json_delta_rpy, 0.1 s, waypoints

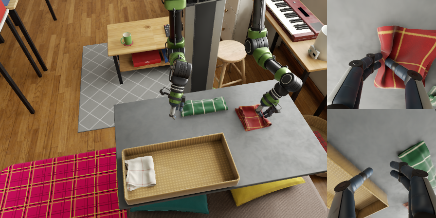R 461 -330 123, 0 0 -100, -77 64 0, 38, tips 0 -28 145, 12 27 147, -12 27 147. L 535 134 18, 0 0 -100, -11 -99 0, 6, tips 0 17 145, 12 -6 148, -12 -7 147. Base. Camera 1212 -547 1115, -62 13 -78, 26 96 -5

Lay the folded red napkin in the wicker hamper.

{"right": {"position": {"x": -0.1, "y": -0.1, "z": -0.5}, "rotation": {"roll": -0.3, "pitch": 0.1, "yaw": 0.0}, "thumb": {"thumb_x": 0.0, "thumb_y": -0.1, "thumb_z": 0.0}, "index": {"index_x": 0.0, "index_y": 0.1, "index_z": -0.1}, "middle": {"middle_x": 0.0, "middle_y": 0.1, "middle_z": -0.1}}, "left": {"position": {"x": -0.7, "y": -0.8, "z": -2.6}, "rotation": {"roll": 0.2, "pitch": 0.0, "yaw": -0.6}, "grip": 0.02, "thumb": {"thumb_x": 0.0, "thumb_y": 1.0, "thumb_z": 0.5}, "index": {"index_x": 0.0, "index_y": 5.3, "index_z": -1.0}, "middle": {"middle_x": 0.0, "middle_y": 5.2, "middle_z": -1.0}}, "base": {"forward": 0.3, "left": -0.8, "turn_left": 0.0}}
